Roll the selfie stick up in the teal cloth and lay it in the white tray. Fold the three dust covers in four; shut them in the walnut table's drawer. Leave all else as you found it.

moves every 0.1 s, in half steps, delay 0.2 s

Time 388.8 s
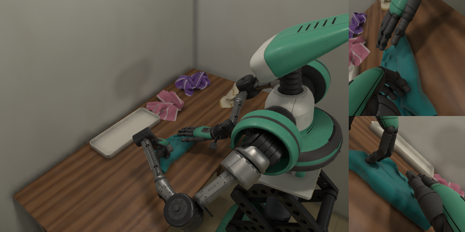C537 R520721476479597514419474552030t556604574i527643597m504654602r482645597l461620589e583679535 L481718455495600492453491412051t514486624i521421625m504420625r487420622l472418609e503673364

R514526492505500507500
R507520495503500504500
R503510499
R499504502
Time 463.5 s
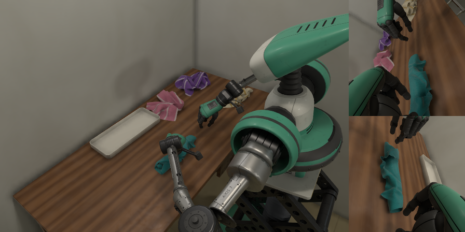C537 R530706499484598514408491462013t515527625i516566625m506544574r490540566l478539560e624661557 L496705452481597518467511406013t515472624i515433626m507456574r490460566l479461559e514654341

Lt500512502i500488502m499499515r500502506l501501503
Lt500526502i500473501m497481539r499495531l502503517
Lt500531499i504474500m497457546r497465553l498485542
Lt501524498i505478498m497448533r495442547l493451544
R500500500 Lt500517496i505486497m500461512r497447524l490437525
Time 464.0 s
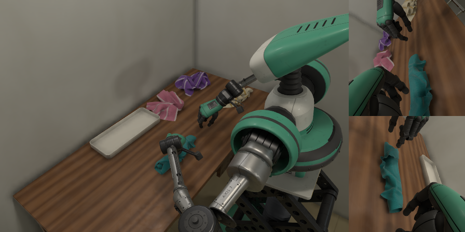C537 R530705499484598514408491462013t515527625i516566625m506544574r490540566l478539560e624661557 L496705452481597518467511406045t515490627i515414628m505449604r492460587l480464571e514654341

Lt500509498i503491498m501481501r501469503l495451501
Lm501487500r502485498l500480494
Lm500492500r502490498l501492496
Lm500495500
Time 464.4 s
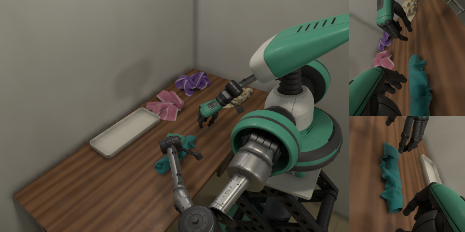C537 R530705499484598514408491462013t515527625i516566625m506544574r490540566l478539560e624661557 L496705452481597518467511406096t515512623i521395624m504401625r486402623l471401605e514654341

Lt500495501i500501500m500500499r500499499l500499499
R501498507500504500500 L499500502498494499500t500489501i500506501m500506500r500506500l500505503
R502494517498508499500 L501500507497488496500t500484501i500511501m500512500r500511500l500508504
R502490529497514501500 L501502514498480495500t500487500i500514500m500512500r500512500
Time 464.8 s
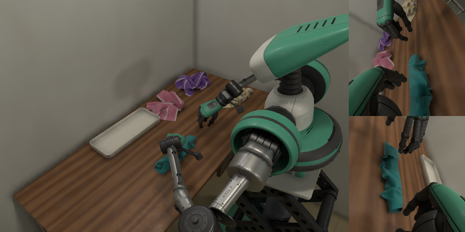C537 R530705499484598514408491463013t515527625i516566625m506544574r490540566l478539560e624661557 L496705452481597517468511406096t515509624i521396625m504395625r488395622l472397603e514654341

R502488538496518500500 L500504521498472492500t500488500i500512500m500512500r500511500l500507503
R504486546496522500500 L501504523498468492500t500494500i500511500m500512500r500511500l501507503
R503484552496524500500 L500504525495466493500t500493500i500506500m500512500r500511500l501511502
R505484553496526500500 L500502525495464493500i500505500m500505500r500504500
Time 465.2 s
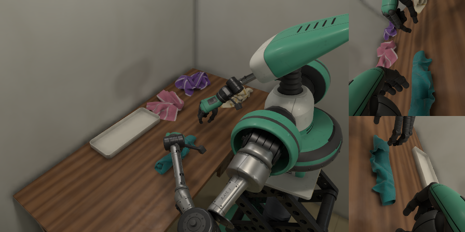C537 R530703506486598513404490474013t515527625i516566625m506544574r490540566l478539560e627659558 L496706456484598512485510402067t515492624i521412625m504410625r488409622l472406607e513660343

R504484555495528502500 L500502525498464492500t500499500i500501500m500499500r500504500l500506500
R504484555493526501500 L501504523498466492500t500494500i500504500m500501500
R504482555494526499500 L501504523496466491500t500499500i500502500
R504482555496526500500 L500504525496464491500t500495500i500503500
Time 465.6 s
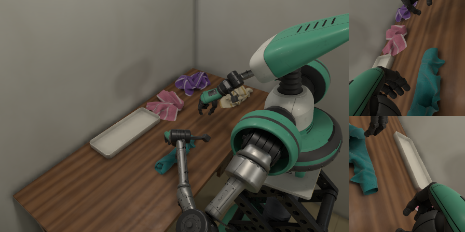C537 R531700519488599511401489496013t515527625i516566625m506544574r490540566l478539560e635654558 L496707461488599505515507401055t515487624i521418625m504417625r488418622l473417609e512673352

R504484555495526502500 L500504525498464492500t500501500i500501500m500502500
R503484557495526502500 L500504525497466494500m500501500
R504484555496528500500 L500504525495466493500i500499500
R505484553494526499500 L498504524496466491500
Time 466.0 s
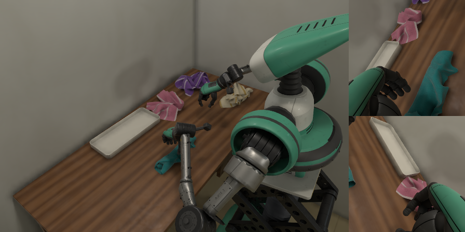C537 R532697530490599509402489514013t515527625i516566625m506544574r490540566l478539560e638651558 L496708466493600500538503408050t515485624i521420625m504419625r488419622l473417609e512681360

R504484555494526499500 L499504522496466491500
R505484553496526500500 L499504522496466491500t500501500
R504484550496524500500 L501504523498466492500
R502486540496520500500 L500504521497470494500
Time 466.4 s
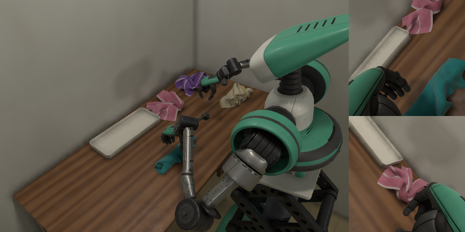C537 R533693541492600506406490534013t515527625i516566625m506544574r490540566l478539560e641649557 L496709471501600496561496421052t515486624i521420625m504420625r488419622l473417609e511688372

R501490531497514501500 L499502518496474495500
R501494519499510502500 L500502512497482496500
R501496510 L499502506499490497500
L499500502
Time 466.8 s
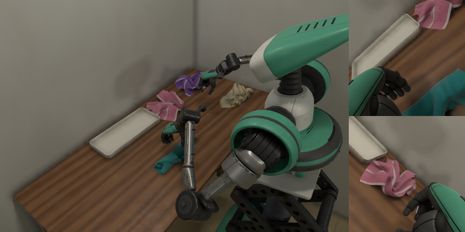C537 R534691550492600504412491546013t515527625i516566625m506544574r490540566l478539560e642648557 L497710475507600494576491436052t515487624i521420625m504420625r488419622l473417609e511692382

hold
hold
R500500500 L500508500502500501500
L500518500
L501528498503500504500
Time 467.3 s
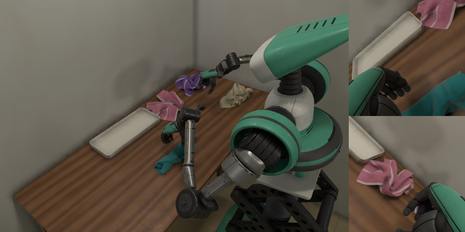C537 R534690550492600504412491547013t515527625i516566625m506544574r490540566l478539560e642648557 L496710476508600494578491438052t515487624i521420625m504420625r488419622l473417609e512692384

L500534500503500506500
L501534498
L500526500503500504500
L500518500
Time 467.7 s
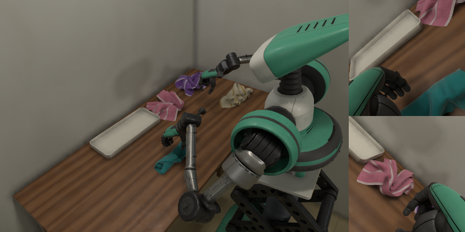C537 R534691551492600504412491547013t515527625i516566625m506544574r490540566l478539560e642648557 L496716476505600496578494438052t515487624i521419625m504420625r488419622l473417609e514694381

L500508500502500501500
hold
L500500500
hold
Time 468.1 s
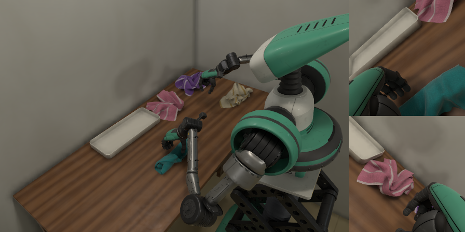C537 R534691551492600504412491547013t515527625i516566625m506544574r490540566l478539560e642648557 L496720476503600498578496438052t515487624i521419625m504420625r488419622l473417609e515694380

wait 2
L500504500
L500508500
L501510498
L501510498
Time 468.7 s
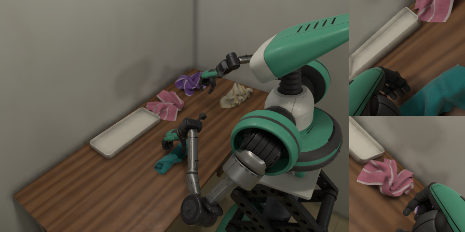C537 R534691551492600504412491547013t515527625i516566625m506544574r490540566l478539560e642648557 L496721476503600498578496438052t515487624i521419625m504420625r488419622l473417609e515694379

L500510500
L500510500
L500510500
L500508500
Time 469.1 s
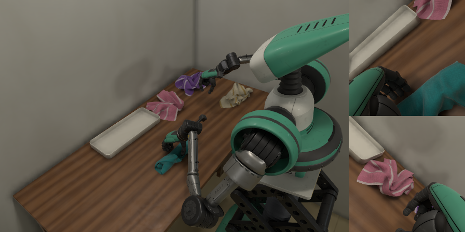C537 R534691550492600504412491547013t515527625i516566625m506544574r490540566l478539560e642648557 L496723476503600498578496438052t515487624i521419625m504420625r488419622l473417609e516695379

L500504500
hold
hold
Lt500496500i500505500m500505500r500505500l500505500
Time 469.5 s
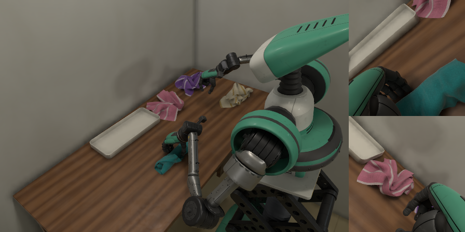C537 R534691550492600504412491547013t515527625i516566625m506544574r490540566l478539560e642648557 L496724476503600498578496438052t515487624i521419625m504420625r488419622l473417609e517695378

Lt500495500
Li500505500m500505500r500505500l500505500
Lt500496500i500505500m500505500r500505500l500505500
Lt500496500i500505500m500505500r500505500l500505500
Lt500496500i500505500m500505500r500506500l500505500
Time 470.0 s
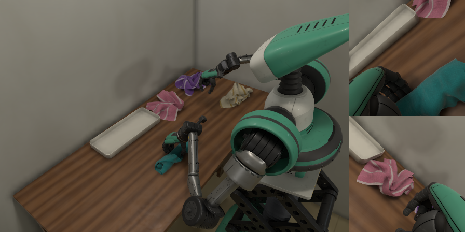C537 R534691550492600504412491547013t515527625i516566625m506544574r490540566l478539560e642648557 L496724476503600498578496438043t515483624i521425625m504425625r488424622l473422609e517695378

Lt500496500i500505500m500505500r500506500l500505500
Lt500495500i500505500m500505500r500506500l500505500
Lt500495500i500505500m500505500r500506500l500505500
Lt500495500i500505500m500505500r500506500l500505500
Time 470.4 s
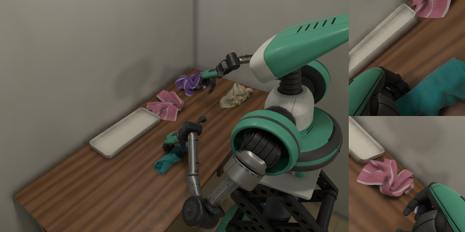C537 R534691550492600504412491547013t515527625i516566625m506544574r490540566l478539560e642648557 L496724476503600498578496438034t515480625i521431625m504431625r488431622l472429609e517695378

Lt500494500i500506500m500505500r500506500l500505500
Lt500498500i500507500m500506500r500507499l500505500
Lt500497499i500508499m500507499r500507499l500505500
Li500509499m500507499r500507499l500505500
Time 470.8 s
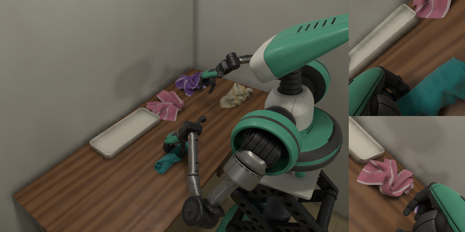C537 R534691551492600504412491547013t515527625i516566625m506544574r490540566l478539560e642648557 L496724476503600498578496438030t515480625i521435626m504436626r488436623l472435609e517695378

Li500507499m500507499r500507499l500505500
Lt499494499i500503499m500507499r500507499l500505500
Lt499494499m500507499r500507499l500505500
Lt499491499i499505499m500503499l501504500
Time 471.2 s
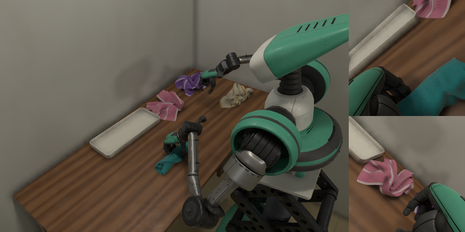C537 R534691551492600504412491547013t515527625i516566625m506544574r490540566l478539560e642648557 L496724476503600498578496438030t516485625i521439627m504441626r487442622l472442609e517695378

Lt500481497i499510497m501505497
Lt499493500i500505500m501503499r501503499l501504500
Lt499488499i500505499m501504499r501504498l500502500
Lt500478496i499511496m500507497r501505498
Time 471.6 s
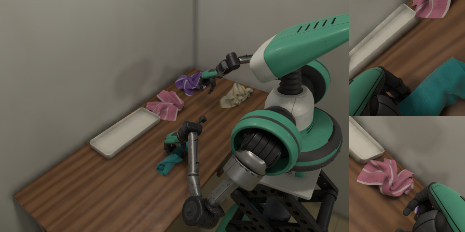C537 R534691551492600504412491547013t515527625i516566625m506544574r490540566l478539560e642648557 L496724476503600498578496438030t516486625i521440626m504442626r487444623l473446609e517695378

Lt501467493i499516494m500510496r501506498l500501500
Lt499487498i500507498m500504498r501505499
Lt500477496i499512496m501506497r501504498
Lt501467493i499517494m501509496r501506497
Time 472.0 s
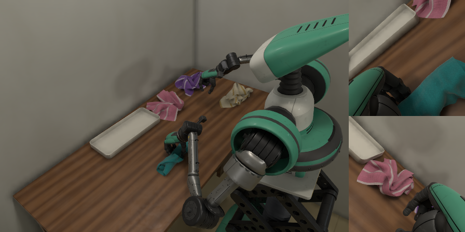C537 R534691550492600504412491547013t515527625i516566625m506544574r490540566l478539560e642648557 L496724476503600498578496438029t516486625i521440626m503443626r487445623l472447610e517695378

Lt501464491i499518493
Lr501505498
Lm501510496l500501499
Li498519493l500502499
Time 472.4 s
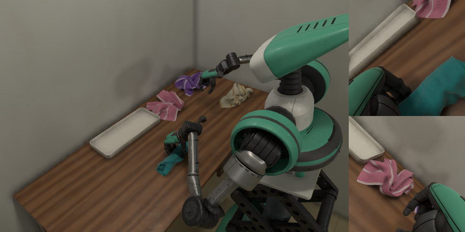C537 R534690550492600504412491547013t515527625i516566625m506544574r490540566l478539560e642648557 L496724476503600498578496438029t517486625i522441627m504443626r487446622l472448610e516695378

Lt501464491
Li498520493m500511495l500502500
Lt500463491
Ll500502500
Li496520492m500512495l500502500
hold
Li497521492
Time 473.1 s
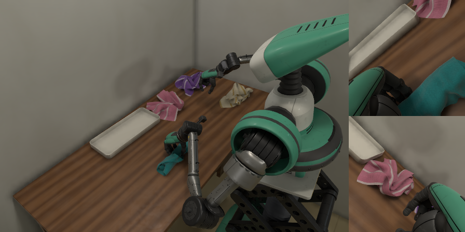C537 R534691550492600504412491547013t515527625i516566625m506544574r490540566l478539560e642648557 L496724476503600498578496438029t517486625i523441627m504444627r488446622l472449610e516695378

Lt501462490i499522492m502512495
hold
Lt500461490m501513495
hold
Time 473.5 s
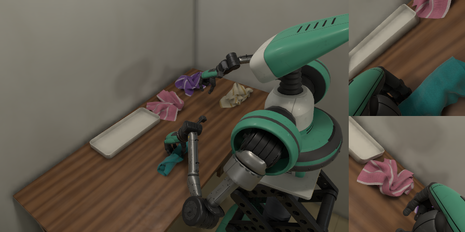C537 R534690550492600504412491547013t515527625i516566625m506544574r490540566l478539560e642648557 L496724476503600498578496438028t518486625i523441627m504444627r488446622l472450610e516695378

Li496522492
Lt500460490m502513494
Li498523492
Li503523492m502514494
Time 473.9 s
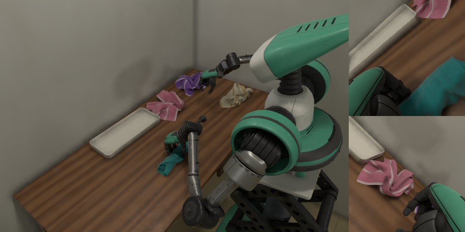C537 R534691550492600504412491547013t515527625i516566625m506544574r490540566l478539560e642648557 L496724476503600498578496438028t518486625i518442627m502444628r488446622l472450610e516695378

Lt500460489
hold
hold
Li501524491
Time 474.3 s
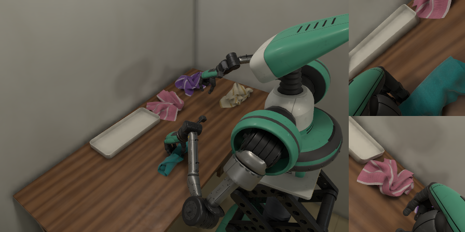C537 R534690550492600504412491547013t515527625i516566625m506544574r490540566l478539560e642648557 L496724476503600498578496438028t519485625i518442627m504444628r488446622l472450610e516695378

hold
hold
Lm500514493
Lt499457489m500515493
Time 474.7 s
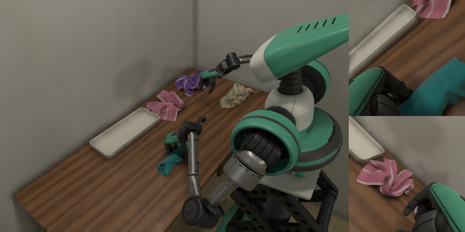C537 R534690550492600504412491547013t515527625i516566625m506544574r490540566l478539560e642648557 L496724476504600498578496438028t520487625i526443628m504445628r488446622l472450610e516695379

hold
hold
L500500500r500504498
L500494500
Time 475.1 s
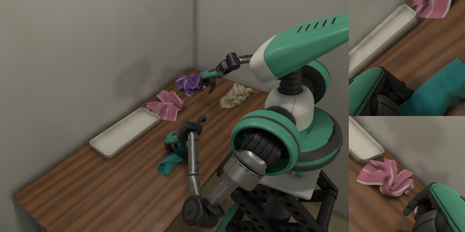C537 R534691550492600504412491547013t515527625i516566625m506544574r490540566l478539560e642648557 L496724476504600498578496438028t520488626i527444627m501446628r488447622l472450610e516695379

L497486501
L496478503
L496474503
L498474503
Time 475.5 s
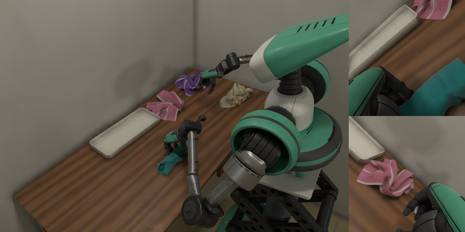C537 R534691550492600504412491547013t515527625i516566625m506544574r490540566l478539560e642648557 L496722476503600498578496438028t519488626i527445627m501447628r487448622l472450610e516695379

L495472504
L491472504t499455488
L487470507503502504500
L482470508
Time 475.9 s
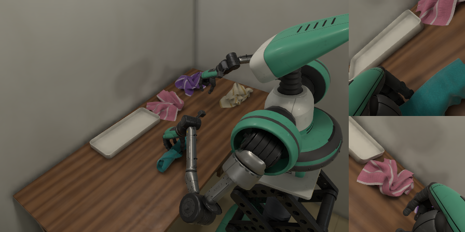C537 R534690551492600504412491547013t515527625i516566625m506544574r490540566l478539560e642648557 L495717477503600498578496438028t519488626i527445627m501447628r487448622l472450610e514694381

L475468509504502505500
L471466511506504506500
L470466513506504506500e481484505
L470468513504504505500
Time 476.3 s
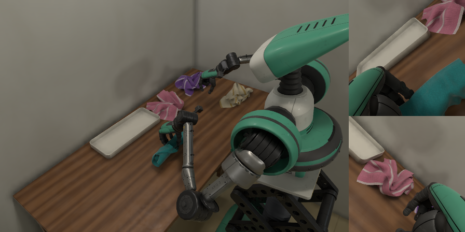C537 R534691551492600504412491547013t515527625i516566625m506544574r490540566l478539560e642648557 L490710479500600500577500436028t519488626i527445627m501447628r487448622l472450610e512693383

L476472510504504505500
L482476508504502505500
L488486505
L495492502
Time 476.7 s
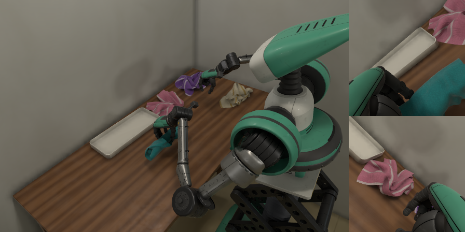C537 R534691551492600504412491547013t515527625i516566625m506544574r490540566l478539560e642648557 L484704482497600504575505434028t519488626i527445627m501447628r487448622l472450610e509690385

hold
L500498500
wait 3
L488498505501502503500
L474496513503502504500
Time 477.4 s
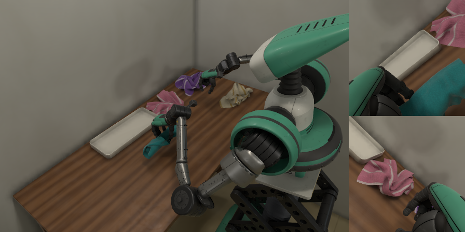C537 R534691551492600504412491547013t515527625i516566625m506544574r490540566l478539560e642648557 L483703482496600504575506434028t519488626i527445627m501447628r487448622l472450610e508689385

L461496520504500505500
L451496525506500506500
L443496528507500508500
L439494530507500508500
